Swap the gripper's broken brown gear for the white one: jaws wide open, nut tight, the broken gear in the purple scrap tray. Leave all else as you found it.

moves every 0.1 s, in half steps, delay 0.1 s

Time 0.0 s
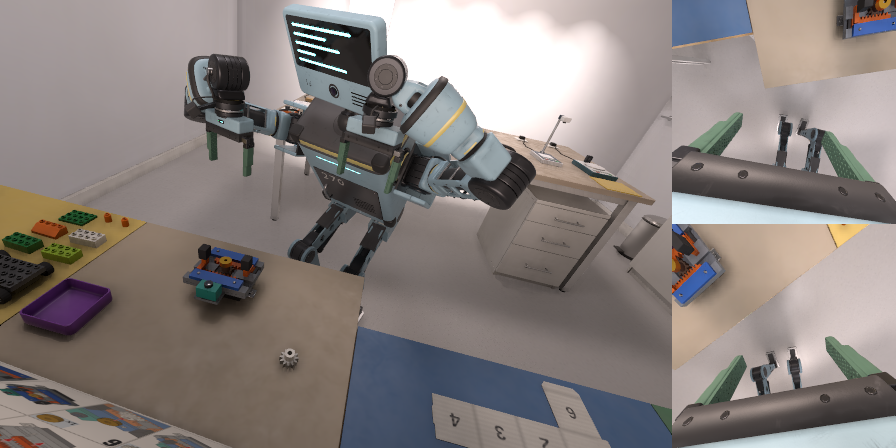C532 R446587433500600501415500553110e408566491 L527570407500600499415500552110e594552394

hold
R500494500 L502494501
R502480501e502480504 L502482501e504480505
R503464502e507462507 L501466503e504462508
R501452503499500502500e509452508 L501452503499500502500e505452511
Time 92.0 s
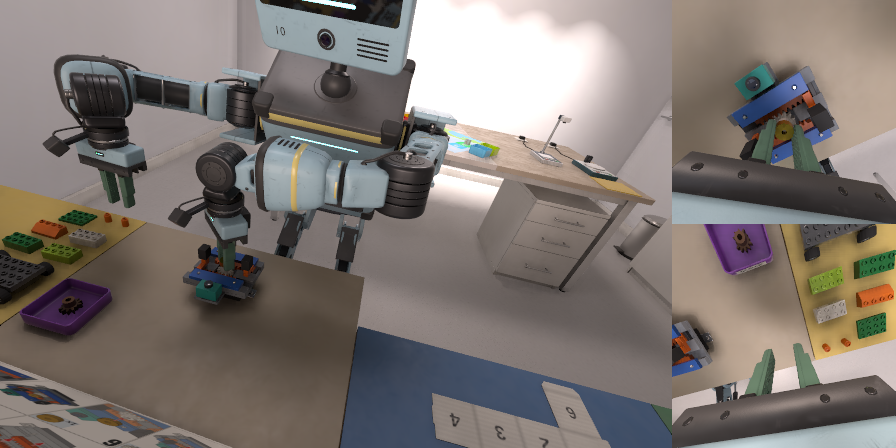C532 R401599392500600500403500525027e362553459 L461614374501600500442500582023e537553370

hold
L500500500500492500500
L500500500500454500500
L500500500500414500500
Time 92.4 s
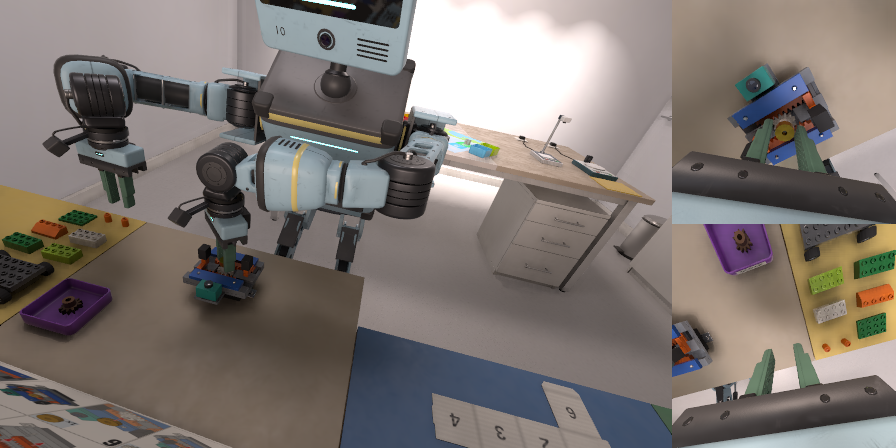C532 R401599392500600500403500525027e362553459 L461614374500600500441500581031e538553370

L500500500500396500500e499488502
L500500500501394498500
L500500500501394498500
L500500500500394500500
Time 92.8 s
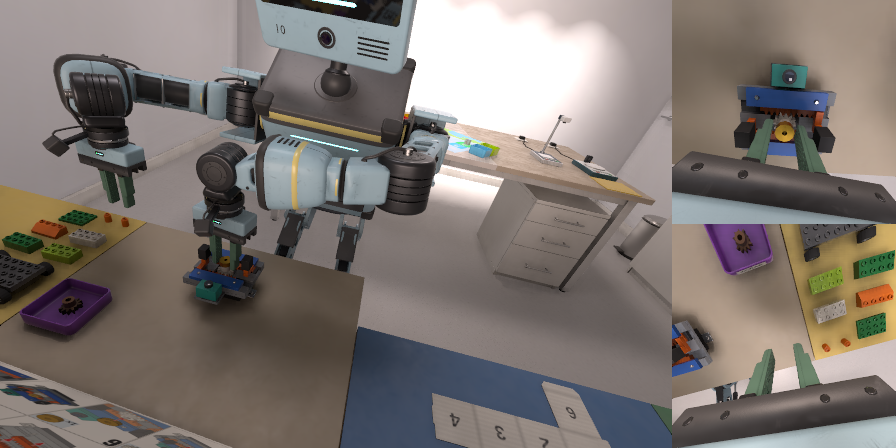C532 R401599392500600500403500525027e362552459 L461614374500600500403500523031e537552370

L500498500500392500500
L500500500500392500500
L500500500500394500500
L500500500500394500500e500490500
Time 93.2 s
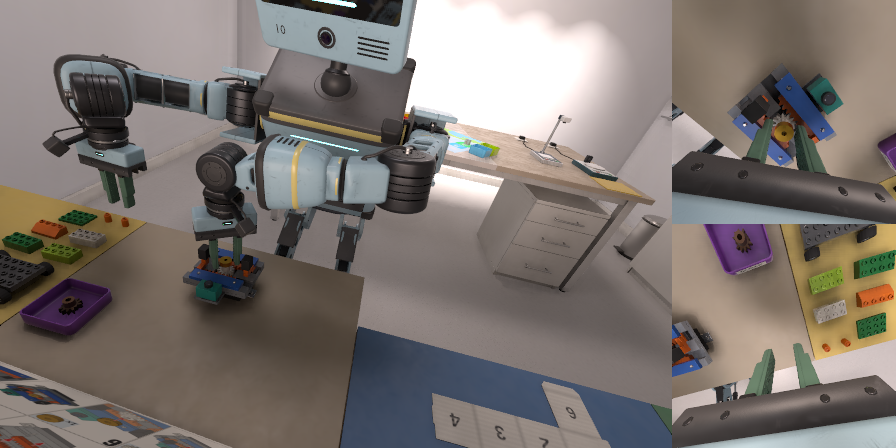C532 R401599392500600500403500525027e362553459 L461614374500600500416500445031e537551370

L500500500500392500500
L500500500500392500500
L500498500500392500500
L500500500501392498500
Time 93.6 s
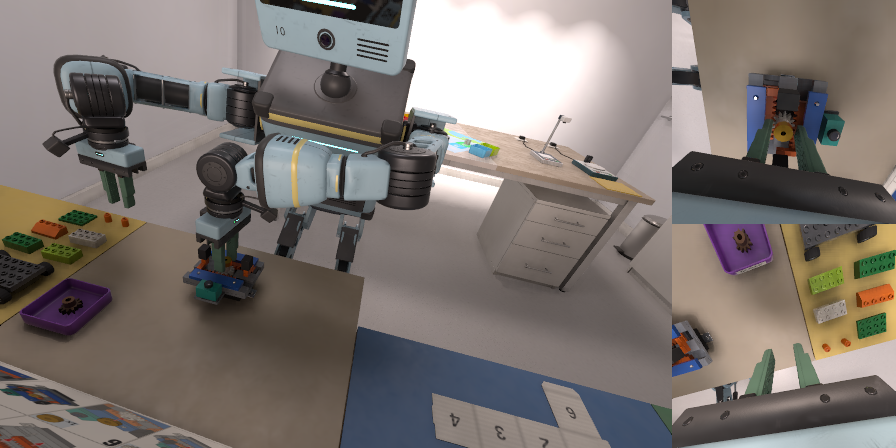C532 R401599392500600500403500525027e362553459 L461614374500600500481500402031e537549370

L500500500501392498500e498486503
L500500500500392500500
L500500500500392500500
L502502501500394500500
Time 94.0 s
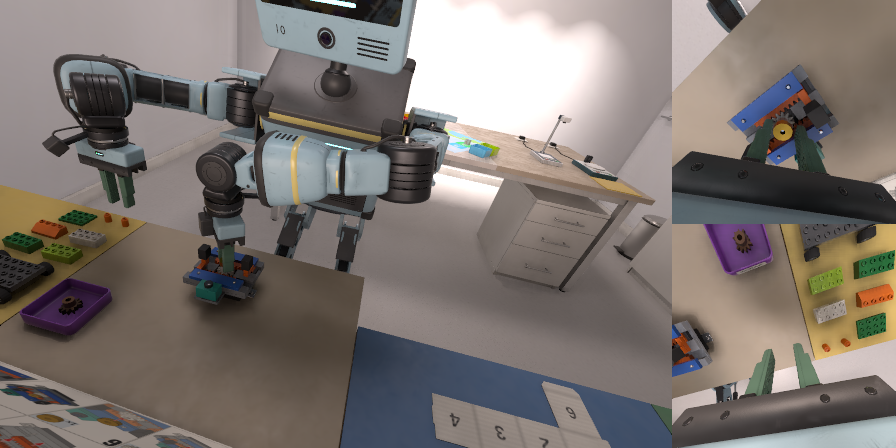C532 R401599392500600500403500525027e362553459 L461614374500600500558500419031e537547371

L500500500500392500500
L500500500501394498500
L500500500501392498500e495486504
L499500502500392500500
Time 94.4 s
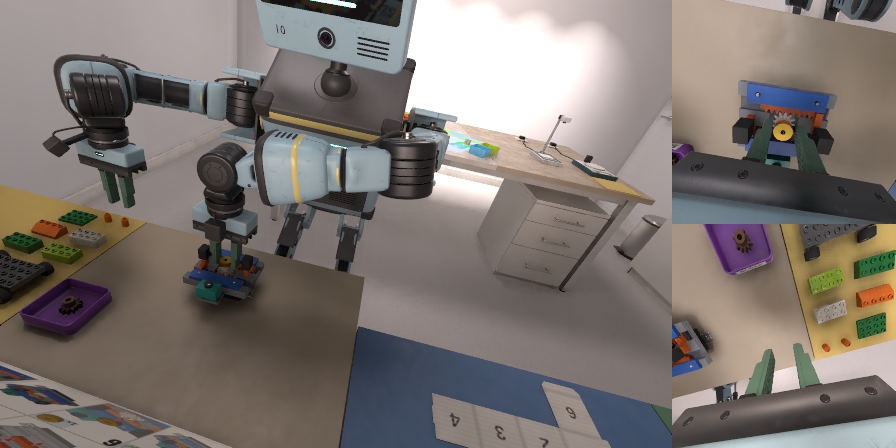C532 R401599392500600500403500525027e362553459 L461614374500600500599500485031e537545371

L500498500500394500500
L500500500500394500500
L500500500501392498500
L500500500501400498500
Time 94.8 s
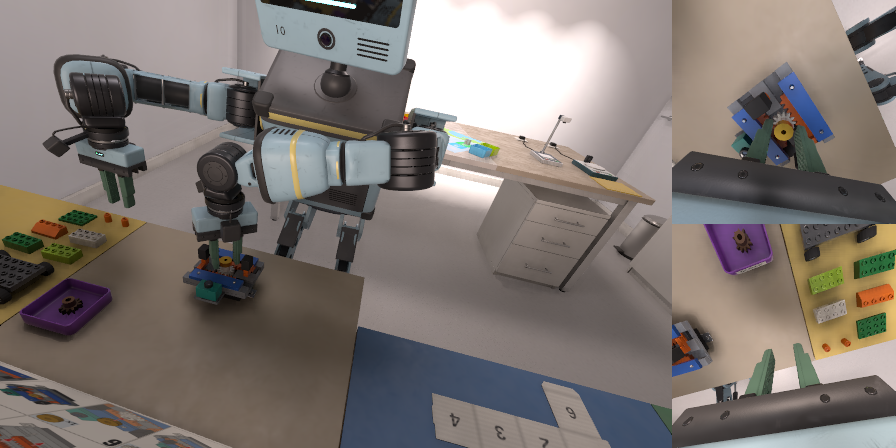C532 R401599392500600500403500525027e362553459 L461614374500600500579500561031e536542372

L500500500500438500500
L500500500500478500500
hold
L500500500500500500469
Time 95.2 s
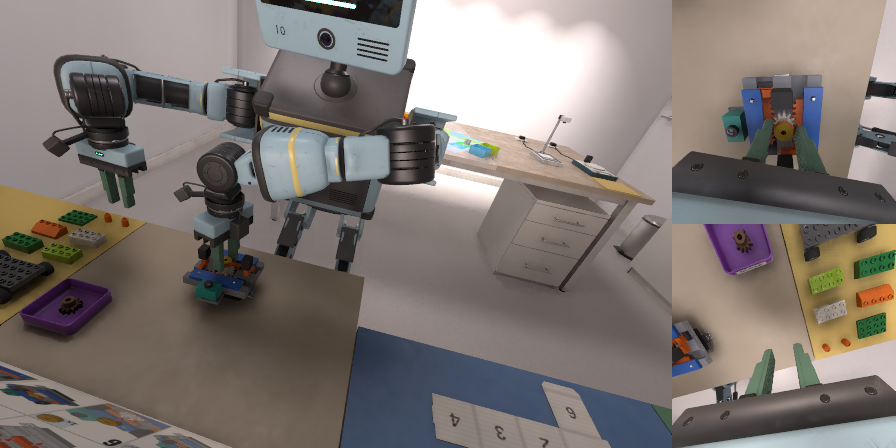C532 R401599392500600500403500525027e362553459 L461614374500600500542500591031e536541372

L500500500
hold
hold
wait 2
L500500500500542500500e500500500
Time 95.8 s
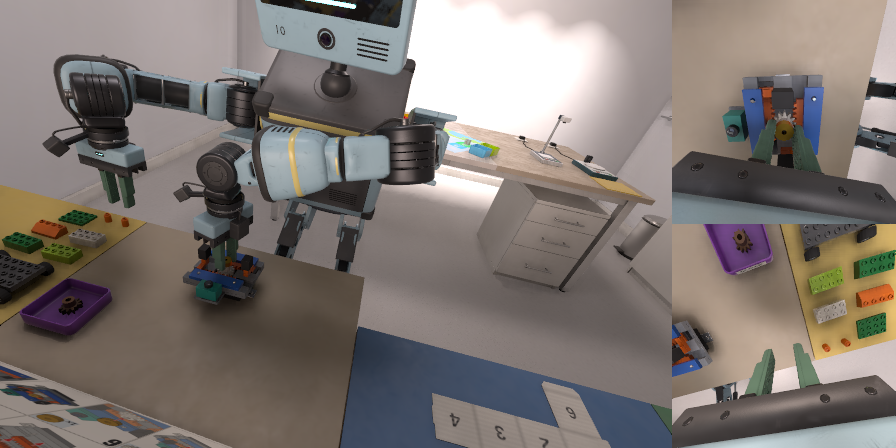C532 R401599392500600500403500525027e362553459 L461614374500600500542500591023e536541372

L500500500500584500500
L500500500500600500500
L500500500499602502500
L500500500499602502500
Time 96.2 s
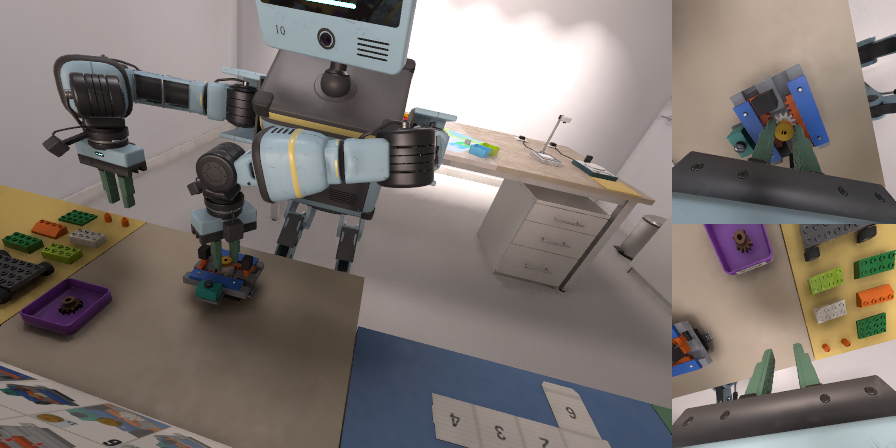C532 R401599392500600500403500525027e362553459 L461614374500600500580500560023e536542372

L500500500500602500500
L500500500500602500500
L502500501501602503500
L502500501501600503500
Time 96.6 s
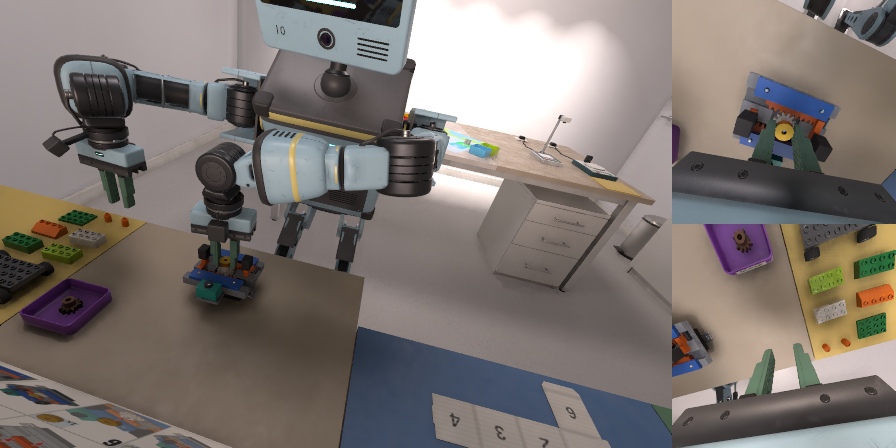C532 R401599392500600500403500525027e362553459 L460614374500600500600500497023e536545371

L502500501500600500500
L503500499500602500500e503502499
L503500499500602500500
L503500499500602500500
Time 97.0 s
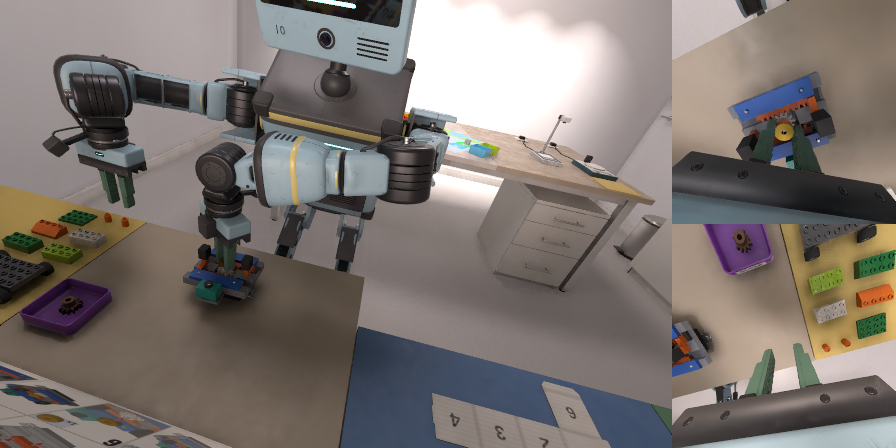C532 R401599392500600500403500525027e362553459 L460614374500600500564500423023e537547371

L503500499499600502500
L503500499499602502500
L503500499500602500500
L503500499500602500500
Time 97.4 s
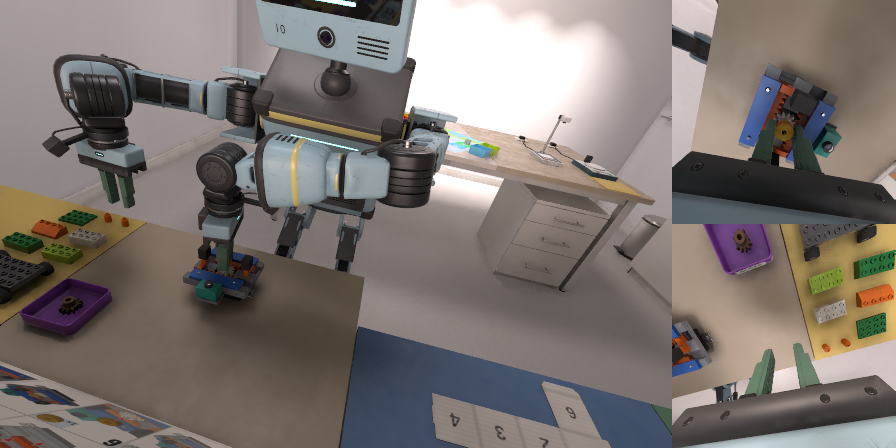C532 R401599392500600500403500525027e362552459 L460614374500600500492500400023e537549371

L503500499500602500500
L503500499500600500500
L501500498500600500500
L502500497499602502500
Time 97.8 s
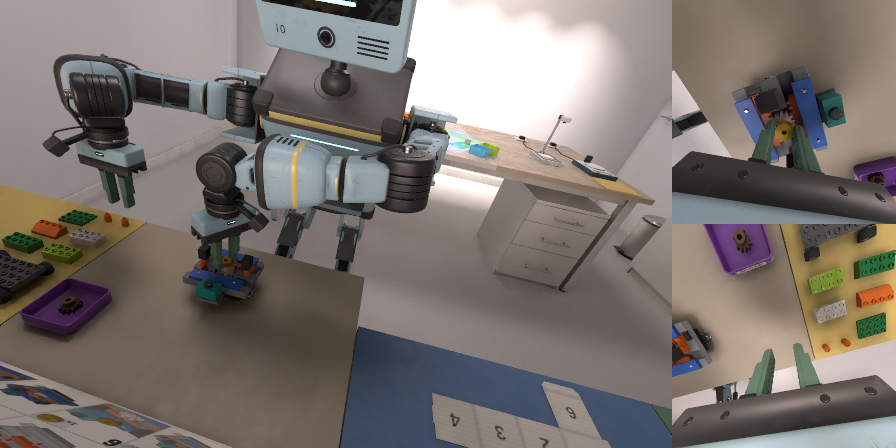C532 R401599392500600500403500525027e362552459 L460614374500600500426500433023e537551370

L502500497499602502500
L502500497499596502500
L501500498499594502500
L501500498499586502500e503494499
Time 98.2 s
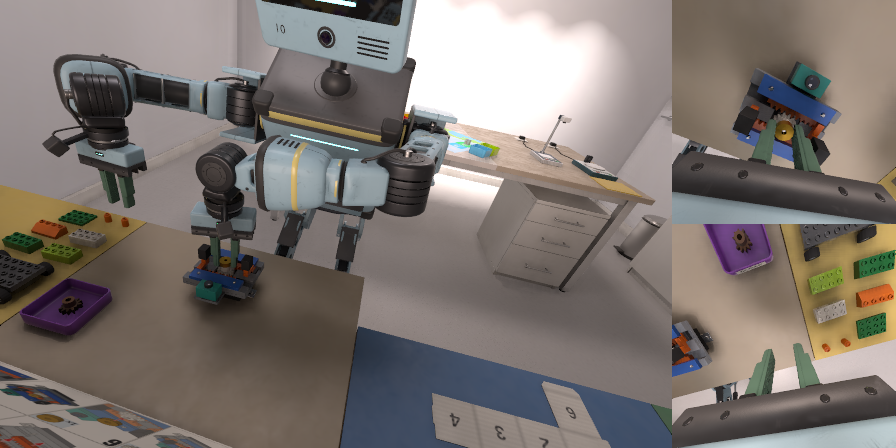C532 R401599392500600500403500525027e362552459 L460614374500600501400500501023e538553370

L501500498499578502500
L501500498497570501500
L501500498498560499500
L503500499500536500500
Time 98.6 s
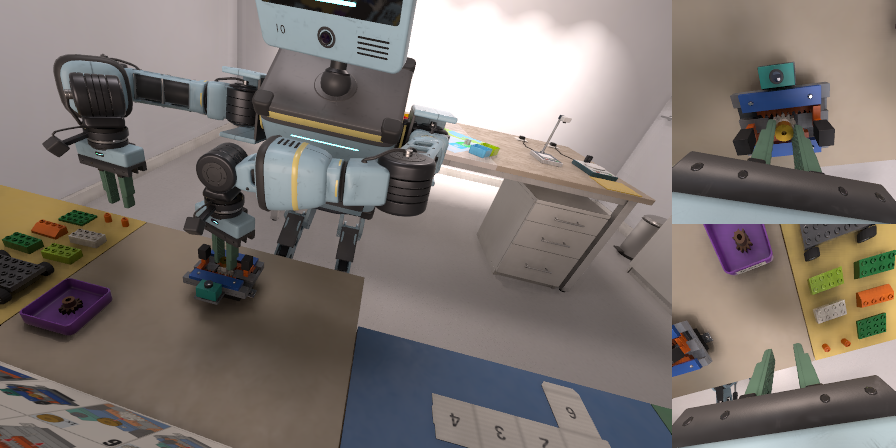C532 R401599392500600500403500525027e362552459 L460614374500600500417500555024e538552370

L503500499500514500500
hold
hold
L503500499500500500514
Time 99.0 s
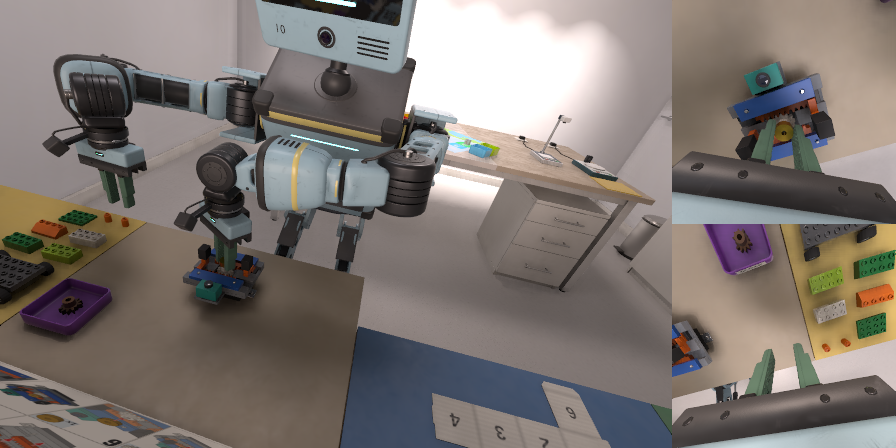C532 R401599392500600500403500525027e362552459 L460614374500600500427500568024e538553370

L503500499500500500510
L500500500
hold
L500498500
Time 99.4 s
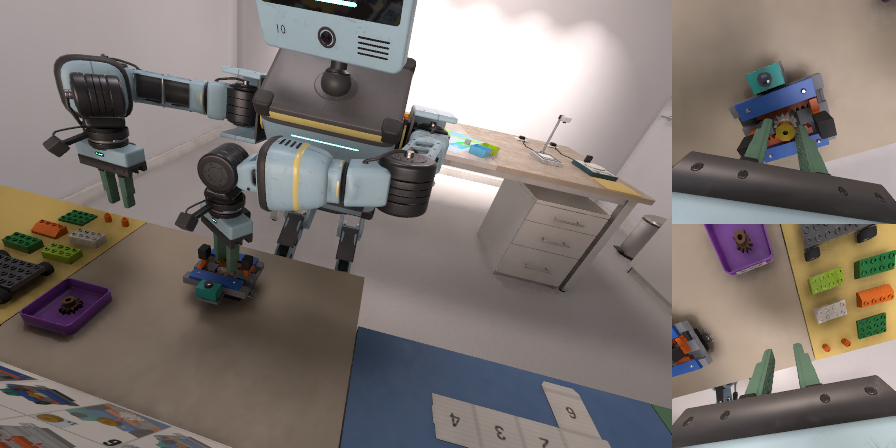C532 R401599392500600500403500525027e362552459 L461614374500600500427500568034e538553370

L500484500
L500466500
L500446500
L503432499
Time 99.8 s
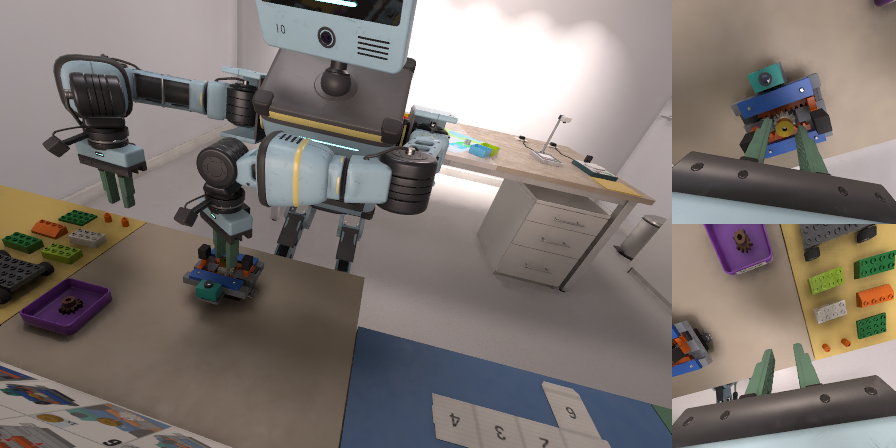C532 R401599392500600500403500525027e362552459 L461611374500600500427500568034e538551370

L517426500
L532426500
L549436500
L557448498
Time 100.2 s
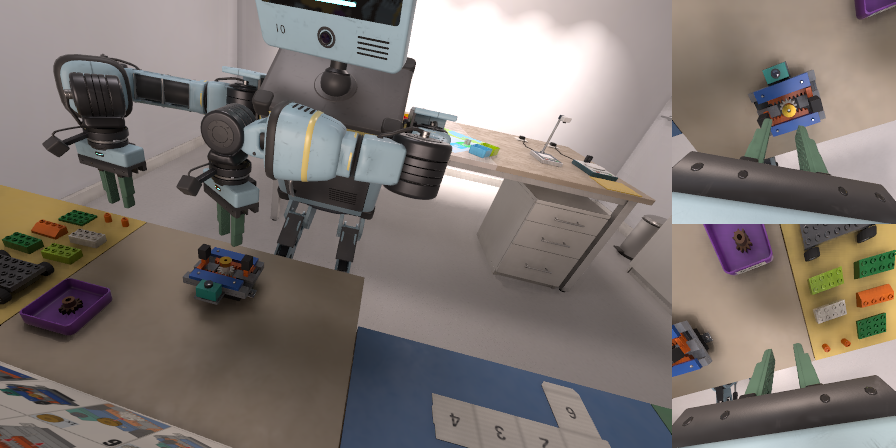C532 R401599392500600500403500525027e362552459 L463597374500600500427500568034e542543370

L550464498
L537476499
L519488501501500498500
hold
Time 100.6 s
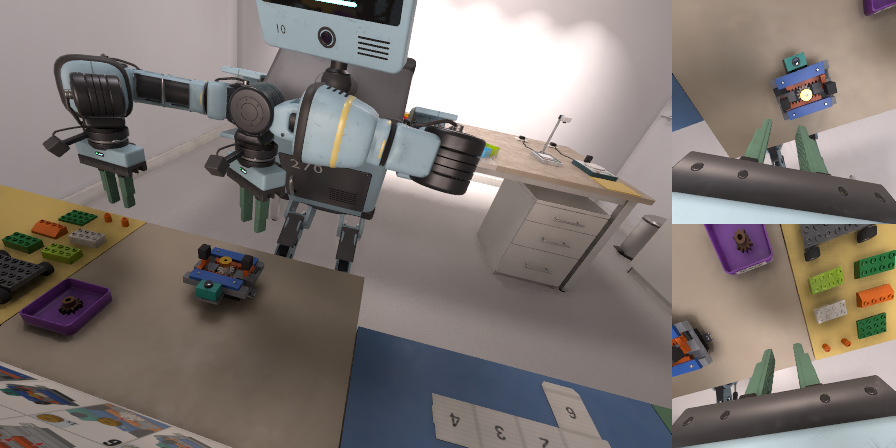C532 R401599392500600500403500525027e362552459 L475587374499600500427500568034e552538368

hold
L500500500
hold
hold
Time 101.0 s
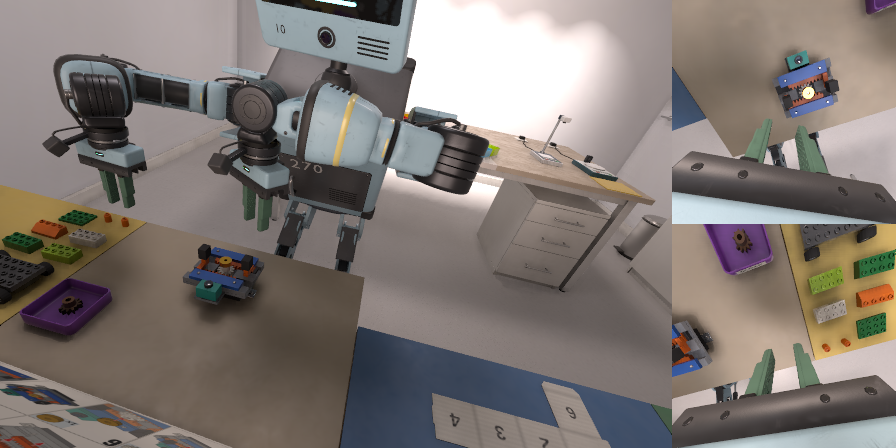C532 R401599392500600500403500525027e362552459 L475586374500600500427500568034e552538368

hold
hold
hold
hold
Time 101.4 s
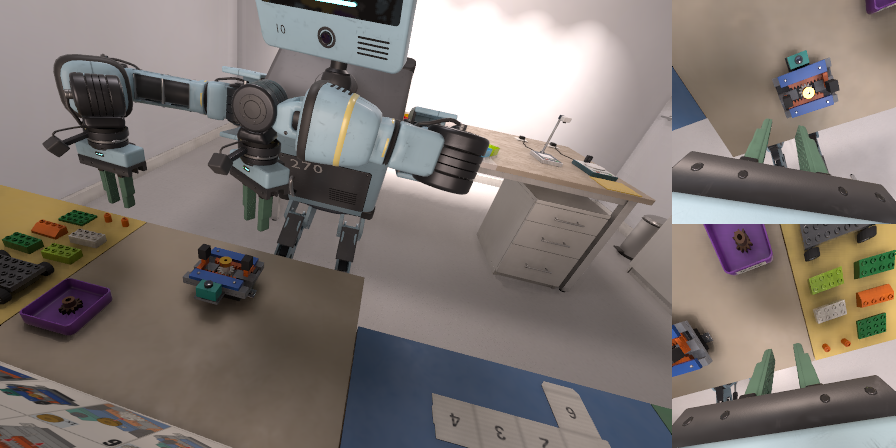C532 R401599392500600500403500525027e362552459 L475586374500600500427500568034e552538368

hold
hold
hold
hold
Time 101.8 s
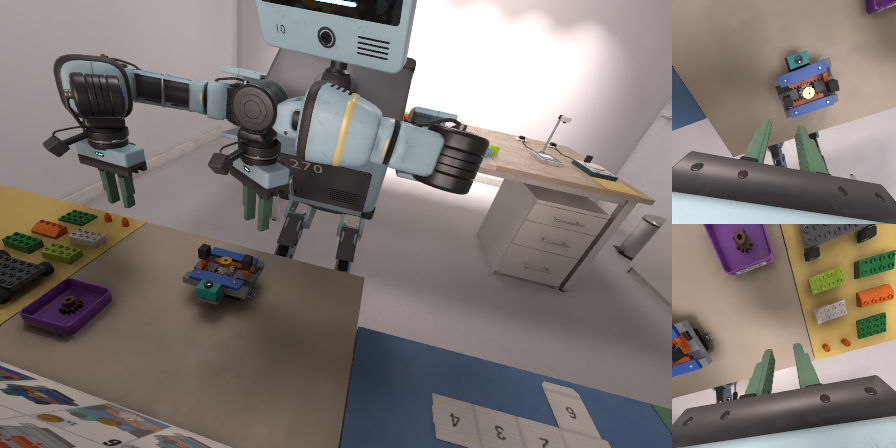C532 R401599392500600500403500525027e362552459 L475586374500600500427500568034e552538368

done
